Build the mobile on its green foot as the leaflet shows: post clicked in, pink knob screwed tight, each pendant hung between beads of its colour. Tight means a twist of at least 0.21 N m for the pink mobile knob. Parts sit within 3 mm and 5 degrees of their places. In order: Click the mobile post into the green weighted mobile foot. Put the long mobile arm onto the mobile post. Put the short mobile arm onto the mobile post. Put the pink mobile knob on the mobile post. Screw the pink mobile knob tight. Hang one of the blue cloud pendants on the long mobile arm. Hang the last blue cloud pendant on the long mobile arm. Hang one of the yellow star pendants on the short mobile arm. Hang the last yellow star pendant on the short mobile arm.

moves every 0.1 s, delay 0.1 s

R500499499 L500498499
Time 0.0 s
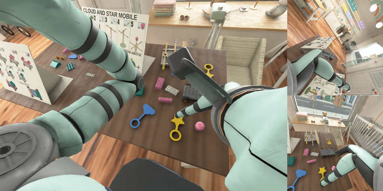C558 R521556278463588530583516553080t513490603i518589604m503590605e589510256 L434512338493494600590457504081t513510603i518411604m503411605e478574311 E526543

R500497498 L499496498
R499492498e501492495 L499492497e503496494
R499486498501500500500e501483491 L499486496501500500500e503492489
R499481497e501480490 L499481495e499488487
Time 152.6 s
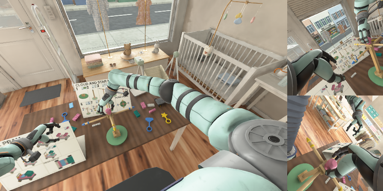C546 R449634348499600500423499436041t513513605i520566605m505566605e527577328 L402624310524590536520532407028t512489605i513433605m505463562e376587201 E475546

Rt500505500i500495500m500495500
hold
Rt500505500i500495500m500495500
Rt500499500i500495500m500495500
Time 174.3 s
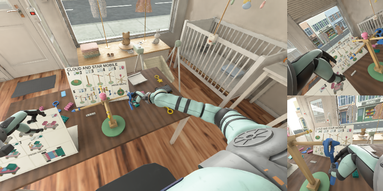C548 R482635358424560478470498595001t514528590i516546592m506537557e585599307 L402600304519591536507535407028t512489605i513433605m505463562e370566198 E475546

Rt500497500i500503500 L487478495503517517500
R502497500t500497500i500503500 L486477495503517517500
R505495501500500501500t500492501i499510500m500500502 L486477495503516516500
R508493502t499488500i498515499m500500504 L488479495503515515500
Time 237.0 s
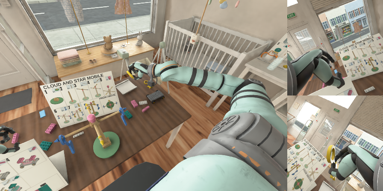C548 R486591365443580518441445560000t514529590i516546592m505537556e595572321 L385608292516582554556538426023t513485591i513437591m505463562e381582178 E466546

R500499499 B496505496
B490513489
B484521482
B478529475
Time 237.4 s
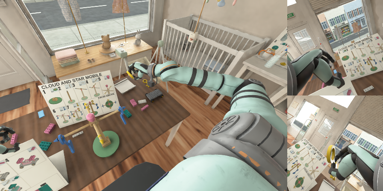C549 R486592364443580517442446560000t514529590i516546592m505537556e594572320 L385608291516583554556537426023t513485591i513437591m505463562e381581175 E466546

B472537469
B468543464
B465548460
B464551457
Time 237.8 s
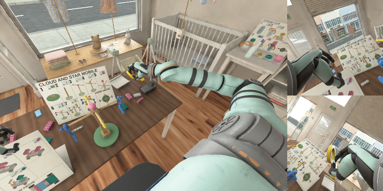C548 R486591365443580518442445560000t514529590i516546592m505537556e594572320 L385608292516582554556538426023t513485591i513437591m505463562e381581177 E466546

B463552456
B462552456
B464550458
B466546461
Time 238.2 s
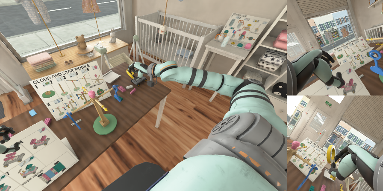C548 R486591365443580518441445560000t514529590i516546592m505537556e594572326 L385608292516582554556538426023t513485591i513437591m505463562e383582179 E466546

B470541466
B475534472
B480526477
B486518484
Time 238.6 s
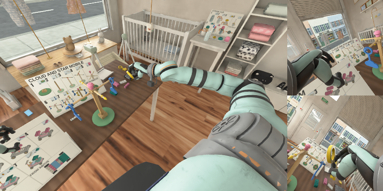C548 R486591366443580518441445560000t514529590i516546592m505537556e595573323 L386608293516582555556538426023t513485591i513437591m505463562e382582180 E466546

B493509492
B497505496
B496511491
B492522481
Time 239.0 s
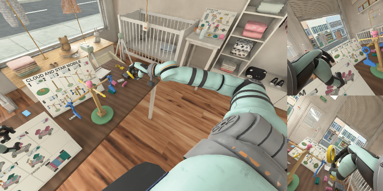C548 R486592365443580517442446560000t514529590i516546592m505537556e594572319 L385608292516583554556538426023t513485591i513437591m505463562e380582176 E466546

B488533471
B484543464
B482550457
B480556452
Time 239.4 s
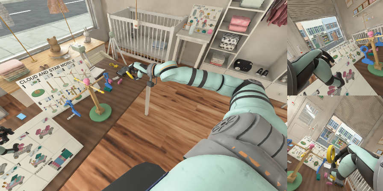C548 R485591364443580518442445560000t514529590i516546592m505537556e594573324 L385608291516582554556538426023t513485591i513437591m505463562e383581176 E466546

B479559450
B480559449
B480557450
B481554454
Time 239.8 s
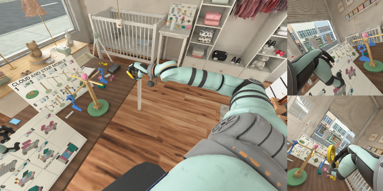C548 R486591365443580518441445560000t514529590i516546592m505537556e595572321 L385608292516582554556538426023t513485591i513437591m505463562e381582178 E466546

B483548459
B485540466
B488531474
B493520483
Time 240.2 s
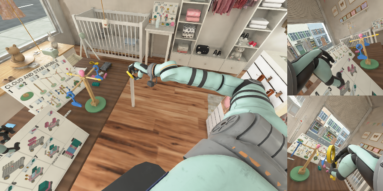C548 R486591366443580518441445560000t514529590i516546592m505537556e596572323 L386608293516582555556538426023t513485591i513437591m505463562e382582180 E466546

B497508492
hold
hold
hold
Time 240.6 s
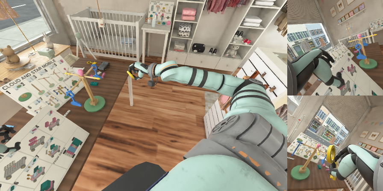C548 R486592365443580518442446560000t514529590i516546592m505537556e595572320 L386608292516582554556538426023t513485591i513437591m505463562e381582177 E466546

hold
hold
hold
hold
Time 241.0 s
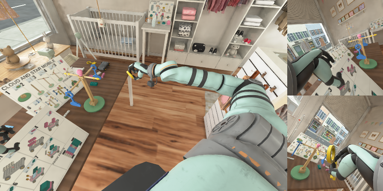C548 R486591365443580518441445560000t514529590i516546592m505537556e595572321 L386608292516582555556538426023t513485591i513437591m505463562e381582178 E466546

hold
hold
R496502501498503502500
R490506503495507504500
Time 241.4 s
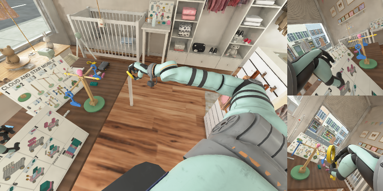C548 R485592365443580518443446562000t514529590i516546592m505537556e594575320 L385608292516582554556538426023t513485591i513437591m505463562e381582177 E466546

R481511507491511506500
R474517511488515508500
R469521514486519509500
R467523516484520510500i501496498m500500501
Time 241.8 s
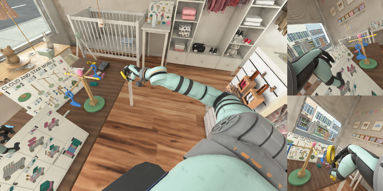C548 R474600371437576517465453581000t514529590i516546592m505537556e578595320 L385608292516582554556538426023t513485591i513437591m505463562e381582178 E466546

R465523516484521511500m500501500
R465523515485521511500t501504499i501495498m500500499
R465523514485521511500i501495497m500500498
R465523514485521511500t501505498m500500498e439517485
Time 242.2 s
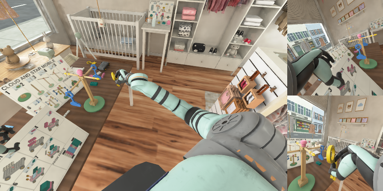C548 R458610378430569519499473596000t515529590i516545592m505537555e552610314 L386608292516582554556538426023t513485591i513437591m505463562e381582177 E466546

R466523514485520510500e442508487
R468522513486519509500m500501498e446501488
R473520510489515507500e458495494
R478517506493510505500e474490503
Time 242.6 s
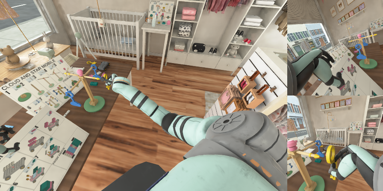C548 R444621384427564523527496596000t515529590i516545592m505538553e530611310 L386608292516582554556538426023t513485591i513437591m505463562e382582177 E466546

R486511504497506503500e486490507
R494505503499503501500e494493507
R499502501i500496498
Rt501503499i500498499m500499501
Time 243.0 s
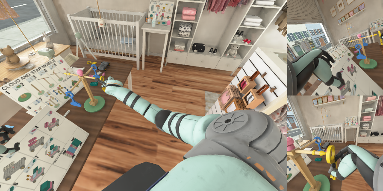C548 R439625386426563525532499595000t515529590i516545592m505538553e526608312 L386608292516582554556538426023t513485591i513437591m505463562e382582177 E466546

R501498500m500499503
hold
Rm500500503
hold
hold
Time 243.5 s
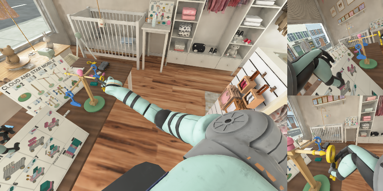C548 R439625386426563525532499595000t515529590i516546592m505537557e526608312 L386608292516582554556538426023t513485591i513437591m505463562e382582177 E466546

hold
hold
R502498500
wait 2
R500498499500499500500
R497498499501498501500
R493498500501498501500
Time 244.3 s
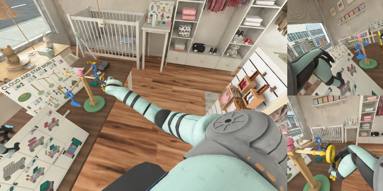C548 R439624386426563525531499595000t515529590i516546592m505537557e526608312 L386608292516582554556538426023t513485591i513437591m505463562e382582177 E466546

R490498501501498501500
R488498502
R488498502e490489508
R490499502e492489509
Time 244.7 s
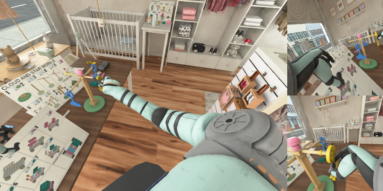C548 R433624387425561524529498596000t515529590i516546592m505537557e522605314 L386608292516582554556538426023t513485591i513437591m505463562e382582177 E466546

R493500502e492491506
R496502501e494494503
R499504500e496497501
R501504499e498499500
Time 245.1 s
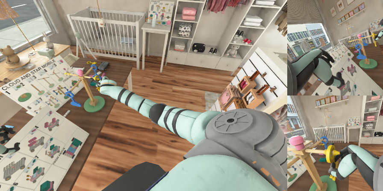C548 R430626387425561524529498596000t515529590i516546592m505537557e520603316 L386609292516582554556538426023t513485591i513437591m505463562e382582177 E466546

R501502499e498500500
hold
hold
hold
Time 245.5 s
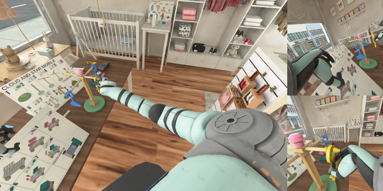C548 R430627387425561524529498596000t515529590i516546592m505537557e520603316 L386608292516582554556538426023t513485591i513437591m505463562e382582177 E466546

R502499500t500501499i500498499 L498498496500497499500
Rt501500500i500499500 L494498490500492498500
Rt500499500i500501500 L488497483500486497500
R502498499t500498500i500502500 L483497478500481496500
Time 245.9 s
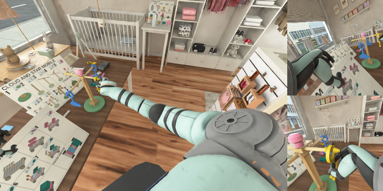C548 R430627387425561524529498596001t515528590i516546592m505537557e520603315 L382608288512582556566536434023t513485591i513437591m505463562e384583174 E466546

R502497499t500498500i500503500 L479496473500478496500
R504496499t500497500i500503500 L476496470500475495500
R509493498t499492501i499510500m500500502 L475497469500474494500
R514490497t498488500i498514499m500499504 L475497469499474495500e509507491
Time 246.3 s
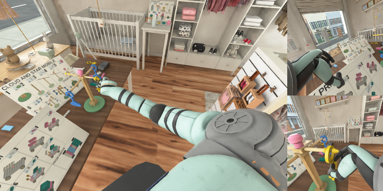C548 R432626387425562524529498596008t515524591i515551592m505537557e522604315 L371607275499581558588529461023t513485591i513437591m505463562e390588167 E466546

R521486495500499499500i498513499m500500504 L475496469499474495500e507507494
R529484494502498498500t499495500m500500503 L475496470499474495500e507509498
R537486492505496496500t500499500m500500502 L478496473499476495500e506510501
R544488491509493492500 L481496476500479496500e505510504
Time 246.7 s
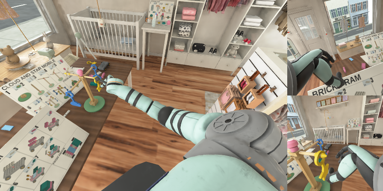C548 R444620384426563524526494596023t513515591i513564591m505537562e534608315 L359606262485583554598521497023t513485591i513437591m505463562e393591164 E466546

R551492489512491489500 L486497482499484497500e503509505
R556494487514489488500 L491498489499489498500e501506505
R558494486515488487500 L496498494e500503504
R557495486515488486500 L500498498500498500500e500502502
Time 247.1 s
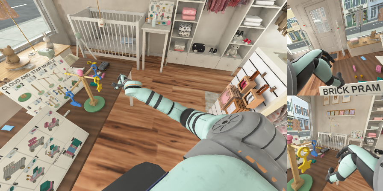C548 R468617379435571527508470595022t514515591i513564591m505536562e561608314 L354606257479583551598517513023t513485591i513437591m505463562e394593165 E466546

R555496487514488486500 Le499501502
R550496488513489488500
R537497491510491491500
R524497494507494494500e527481496
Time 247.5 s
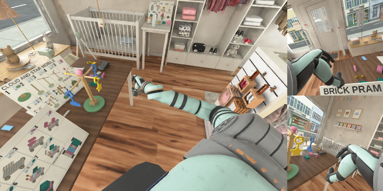C548 R489616374444576532486453587022t514515591i513564591m505536562e585598312 L354605257478583551598517514023t513485591i513437591m505463562e393593166 E466546

R512498497504497497500
hold
hold
L501499499
